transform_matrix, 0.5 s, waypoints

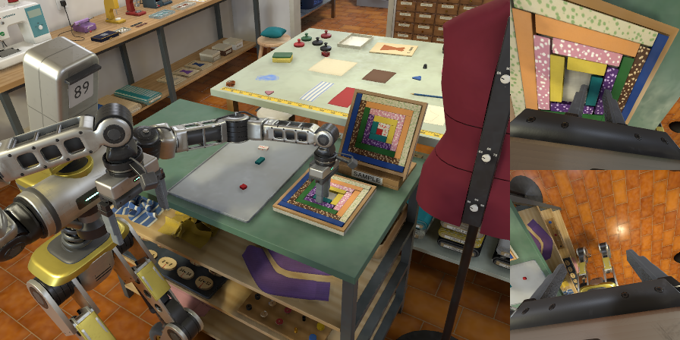R 394 -86 369, 0 0 -100, 0 -100 0, 110. L 462 530 36, 0 -12 -99, 1 -99 12, 29. Base. Camera 1002 -487 927, -51 65 -56, 82 57 -8
right matrix: 1.000 0.000 0.000 0.394 0.000 -1.000 0.000 -0.086 0.000 0.000 -1.000 0.369; gripper: 0.110
left matrix: 1.000 0.007 0.000 0.462 0.007 -0.993 -0.121 0.530 -0.001 0.121 -0.993 0.036; gripper: 0.029
base: 0.000 0.000 0.000

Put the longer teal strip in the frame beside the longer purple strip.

left matrix: 1.000 0.006 0.000 0.462 0.006 -0.993 -0.121 0.525 -0.001 0.121 -0.993 0.037; gripper: 0.030
